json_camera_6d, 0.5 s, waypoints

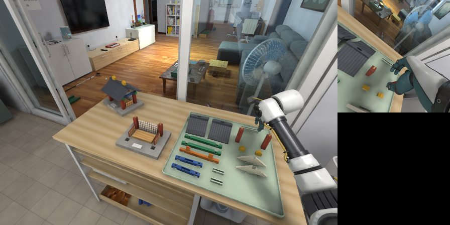R 419 60 722, 0 80 60, 37 -56 75, 32, tips 15 24 124, 24 71 125, 6 70 125, -10 40 66, -22 39 60. Base. Camera 630, 1 -80 -60
{"arm": {"position": [0.419, 0.060, 0.722], "rotation": [-0.930, -0.221, 0.293, 0.366, -0.555, 0.747], "gripper": 0.032, "thumb": [0.015, 0.024, 0.124], "index": [0.024, 0.071, 0.125], "middle": [0.006, 0.070, 0.125], "ring": [-0.010, 0.040, 0.066], "little": [-0.022, 0.039, 0.060]}, "base": [0.000, 0.000, 0.000]}

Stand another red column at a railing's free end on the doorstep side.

{"arm": {"position": [0.483, 0.085, 0.729], "rotation": [-0.929, -0.223, 0.295, 0.370, -0.556, 0.744], "gripper": 0.033, "thumb": [0.014, 0.024, 0.124], "index": [0.024, 0.071, 0.125], "middle": [0.006, 0.070, 0.125], "ring": [-0.010, 0.040, 0.065], "little": [-0.021, 0.039, 0.060]}, "base": [0.001, 0.000, 0.000]}
